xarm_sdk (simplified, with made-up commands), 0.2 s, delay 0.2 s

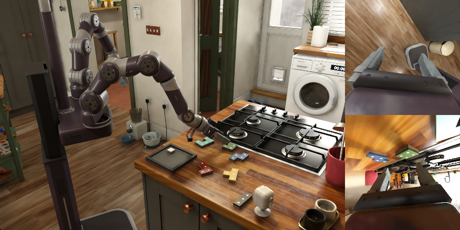R 582 -422 73, 77 -19 -61, 21 98 -5, 71. L 347 374 141, 25 -25 -93, -43 -89 12, 94. Base. Camera -113 -1447 754, 36 84 -42, 91 -41 -3
right.set_servo_cartesian([581.9, -421.8, 72.7, -175.4, 52.2, 171.6])
right.set_gripper_position(642)
left.set_servo_cartesian([347.3, 373.9, 140.5, 172.6, -19.6, -23.3])
left.set_gripper_position(850)
base.move(0.0, 0.0, 0.0)

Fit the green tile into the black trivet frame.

right.set_servo_cartesian([593.7, -422.3, 73.4, -173.5, 47.1, 188.9])
left.set_servo_cartesian([347.4, 373.8, 140.5, 172.7, -19.6, -23.3])
base.move(0.0, -0.1, 0.0)
